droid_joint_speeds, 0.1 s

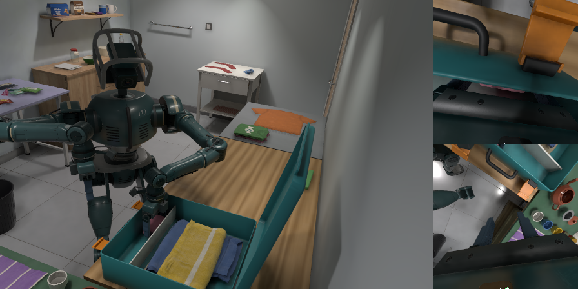R joints 112 50 -96 112 -78 91 -28, 431 -194 1003, 11 2 -99, 99 0 11, 50. L joints 80 19 -91 94 -100 86 -61, 442 27 813, 0 -1 -100, -69 72 -1, 110. Torso joints 321. Base. Camera 1368 -237 1646, -79 42 -45, 43 90 9

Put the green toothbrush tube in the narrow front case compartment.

[0.00, 0.00, 0.00, 0.00, 0.00, 0.00, 0.00, 0.54, 0.06, 0.01, 0.04, 0.03, 0.06, 0.06, 0.01, 0.00, 0.000, 0.000, 0.000, 0.00]
